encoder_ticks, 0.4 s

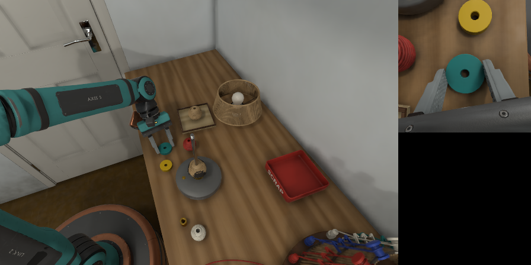R joints -54 -5 124 -25 78 -51, 397 305 817, 19 -43 -88, -92 -40 0, 50. Camera 518 -183 1441, 2 65 -76, 99 -12 -7
1436,1989,3453,1767,2935,1471,50

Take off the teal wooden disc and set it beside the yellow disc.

1437,1990,3453,1767,2934,1469,76
